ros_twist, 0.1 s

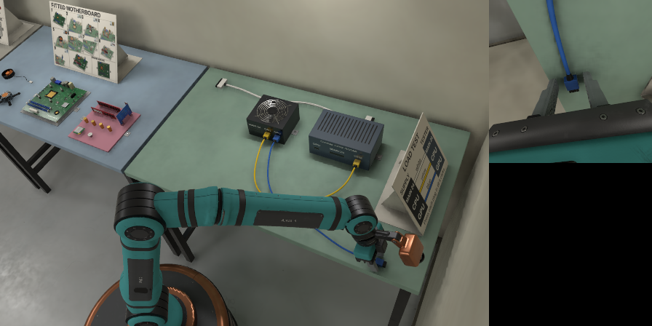R 691 -430 15, 14 -27 -95, 89 45 0, 41. Base. Camera 200 -759 1227, 27 57 -78, 80 -58 -15

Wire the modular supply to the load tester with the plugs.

twist: {linear: {x: 0.005, y: 0.003, z: -0.003}, angular: {x: 0.00, y: 0.00, z: 0.00}}
gripper: {position: 0.028}
cmd_vel: {linear: {x: 0.000, y: 0.000}, angular: {z: 0.00}}
